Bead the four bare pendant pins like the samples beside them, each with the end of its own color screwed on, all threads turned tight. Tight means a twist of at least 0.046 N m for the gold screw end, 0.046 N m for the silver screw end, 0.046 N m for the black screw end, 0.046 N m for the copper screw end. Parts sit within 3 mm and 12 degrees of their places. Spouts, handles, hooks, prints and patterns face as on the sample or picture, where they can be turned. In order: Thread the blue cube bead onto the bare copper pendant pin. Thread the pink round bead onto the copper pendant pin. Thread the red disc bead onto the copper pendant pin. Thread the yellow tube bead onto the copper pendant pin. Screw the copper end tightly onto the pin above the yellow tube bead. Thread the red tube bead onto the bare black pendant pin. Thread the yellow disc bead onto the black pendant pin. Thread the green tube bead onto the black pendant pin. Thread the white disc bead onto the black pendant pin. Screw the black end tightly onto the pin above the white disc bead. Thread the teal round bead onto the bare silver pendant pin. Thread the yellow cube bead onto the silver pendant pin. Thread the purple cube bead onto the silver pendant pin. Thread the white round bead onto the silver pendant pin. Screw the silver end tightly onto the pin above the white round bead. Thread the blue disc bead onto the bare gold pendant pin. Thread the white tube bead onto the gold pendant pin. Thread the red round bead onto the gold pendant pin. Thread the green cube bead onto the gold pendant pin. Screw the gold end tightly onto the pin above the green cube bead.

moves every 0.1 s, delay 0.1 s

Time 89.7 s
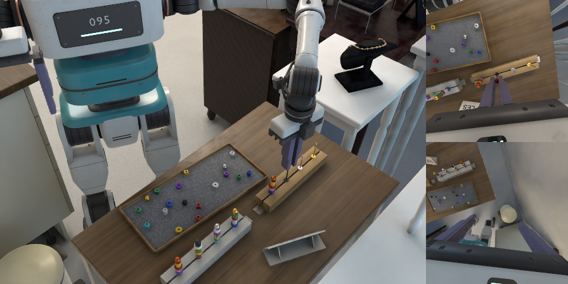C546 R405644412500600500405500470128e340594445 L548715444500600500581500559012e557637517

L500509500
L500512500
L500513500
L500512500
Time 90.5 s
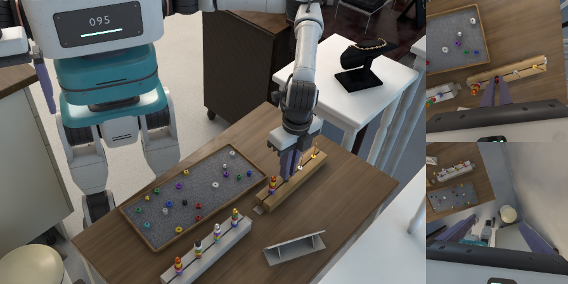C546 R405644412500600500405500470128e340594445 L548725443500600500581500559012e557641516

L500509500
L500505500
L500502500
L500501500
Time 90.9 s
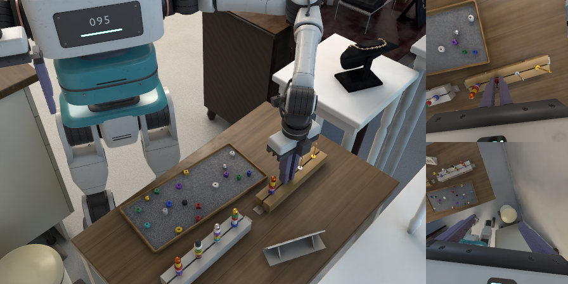C546 R405644412500600500405500470128e340594445 L548728443500600500581500559012e556642515

hold
hold
L500500500500500500510
L500500500500500500507
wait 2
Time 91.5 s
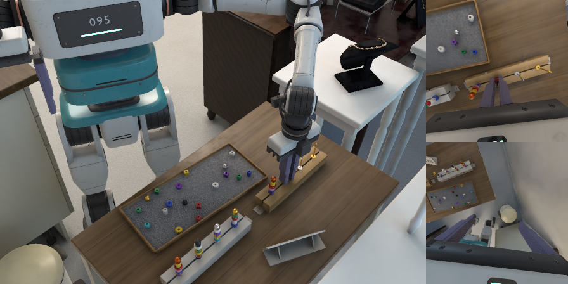C546 R405644412500600500405500470128e340594445 L548728443500600500581500559019e556642515

L500499500
L500494500
L500487500
L500476500
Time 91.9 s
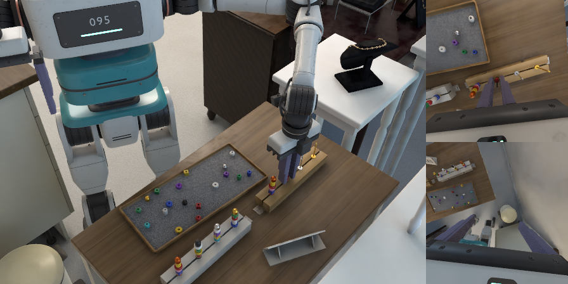C546 R405644412500600500405500470128e340594445 L548726443500600500581500559019e557641516

L499466499
L494466497
L487471494500499500509
L474482488e495489485
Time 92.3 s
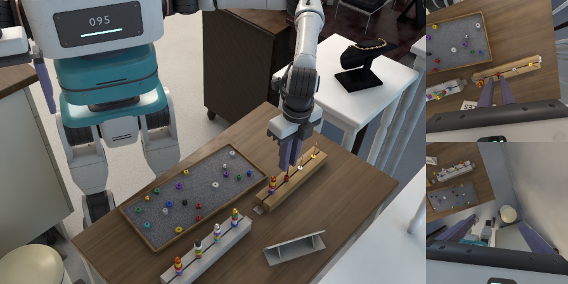C546 R405644412500600500405500470128e340594445 L545711442500600500581500559019e556637516

L462492482e491490473
L457501479
L456507479
L456510479
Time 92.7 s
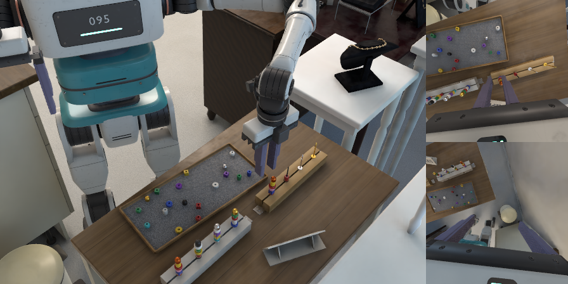C546 R405644412500600500405500470128e340594445 L527711433500600500580499559028e552635503

L456512479
L456514479500499500500
L457515479e477503466
L458516479e476503469
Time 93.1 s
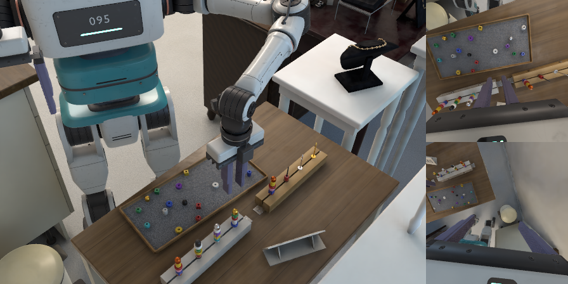C546 R405644412500600500405500470128e340594445 L507717424501600501580499560028e543636488

L458516479
L458518480
L459518480499499501500
L462517482
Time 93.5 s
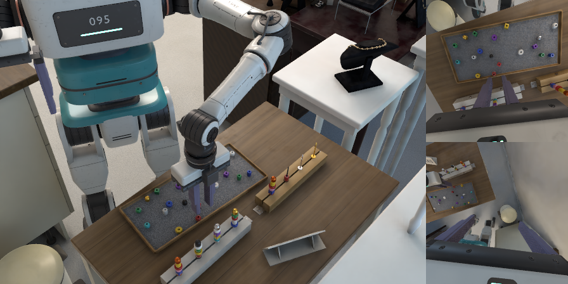C546 R405644412500600500405500470128e340594445 L489725414500600501579499561028e530640474

L468516485
L478512489
L487508494
L494504497
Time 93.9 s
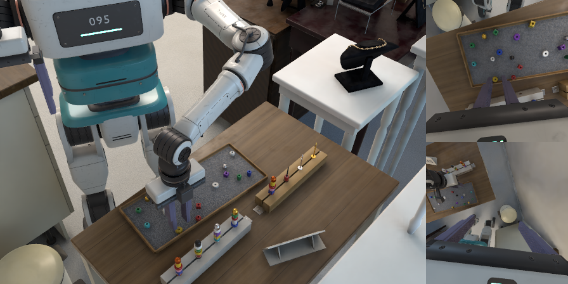C546 R405644412500600500405500470128e340594445 L478730410500600500579500561028e521644468

hold
hold
hold
L501502500500499500500
L501505499500498500500
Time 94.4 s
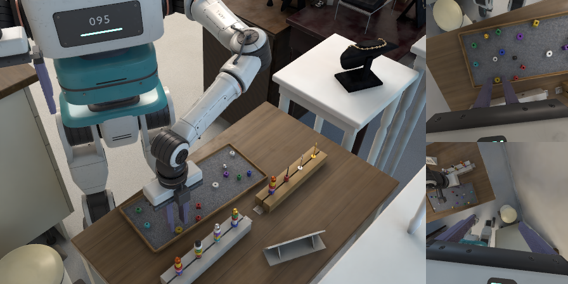C546 R405644412500600500405500470128e340594445 L478731409500600500579500561028e521645468

L501509499
L500511500
L500509500
L500506500
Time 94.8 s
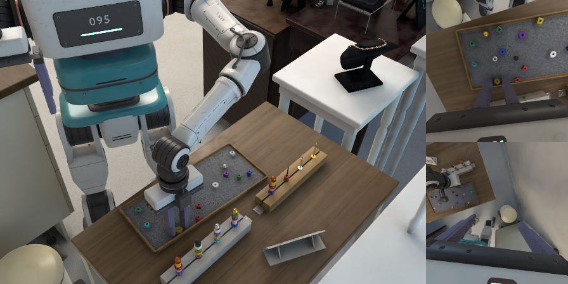C546 R405644412500600500405500470128e340594445 L478735409500600500578500562028e520647468

hold
L500501500
L500500500500500500484
hold
hold
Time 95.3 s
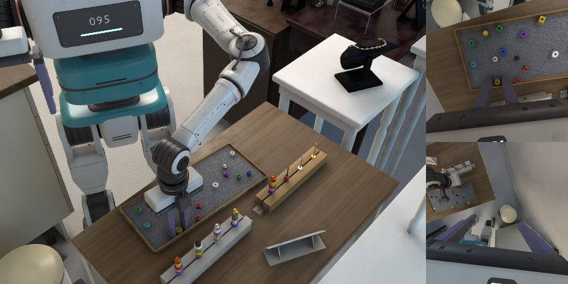C546 R405644412500600500405500470128e340594445 L478736409500600500578500562028e520647468

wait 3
L500500500500500500494
hold
hold
L500495500
L501488501
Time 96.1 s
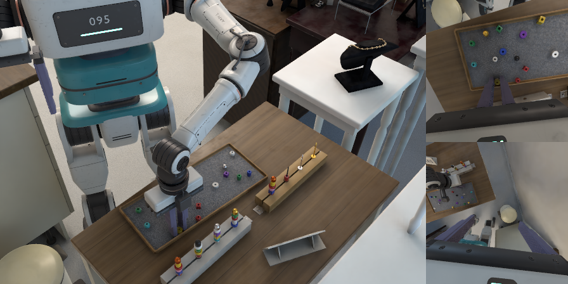C546 R405644412500600500405500470128e340594445 L478736409500600500578500562017e520647468

L507478504
L515471507500499500500
L526470512500496500500
L534474517501492500500e527481521
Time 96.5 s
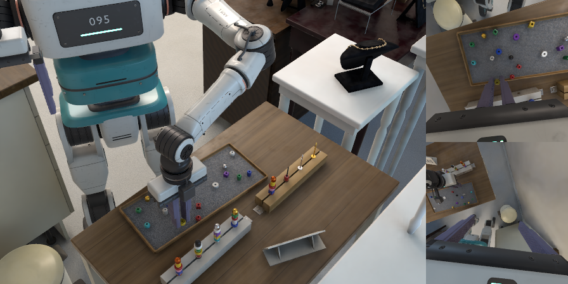C546 R405644412500600500405500470128e340594445 L483725411500600499577500563017e528641473

L538478519501488500500
L540482520501486500500
L542485521501485500500
L543487521501484500500
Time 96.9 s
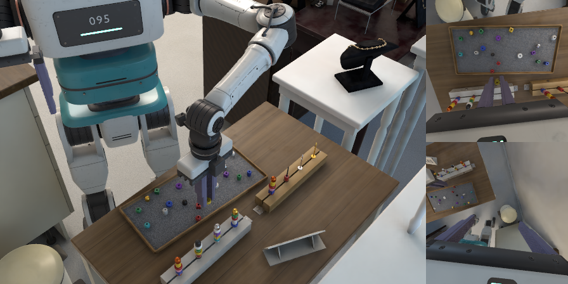C546 R405644412500600500405500470128e340594445 L500716420500600500564500577017e540635485

L543490521500484500500
L543492521500484500500
L543493521501484499500
L543494521501484499500e515497531
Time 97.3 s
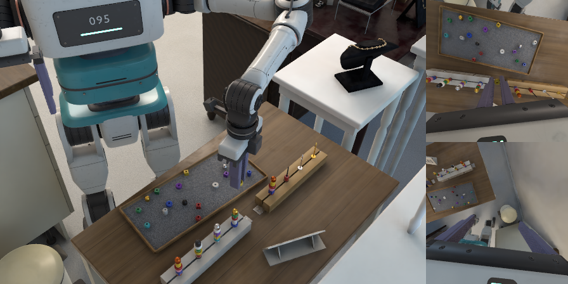C546 R405644412500600500405500470128e340594445 L519711430499600500543501590017e550634500

L544497522501484500500e514498533
L543499522500484500500
L540503519500484499500
L533507516501485499500
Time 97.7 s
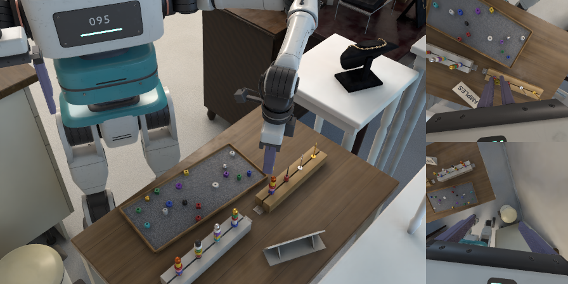C546 R405644412500600500405500470128e340594445 L538710439499600500519501598017e556635514

L522509511501488500500
L511509505500490500500
L504506501
L501502500500499499500
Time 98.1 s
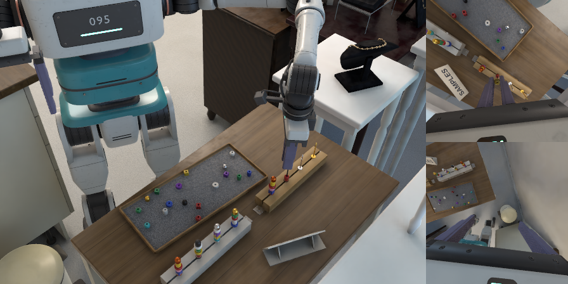C546 R405644412500600500405500470128e340594445 L547714444499600500501500600017e557637517

hold
hold
L499501500
L499503500
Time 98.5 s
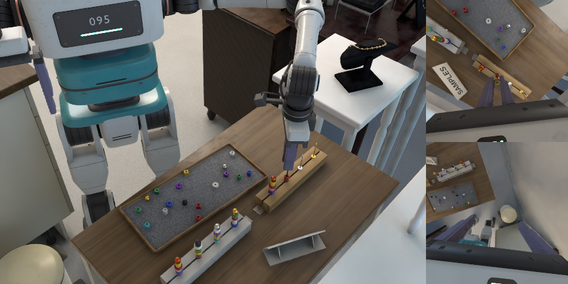C546 R405644412500600500405500470128e340594445 L547714443500600500501500600017e557637517

L499505500
L500506500
L500510500
L500515500
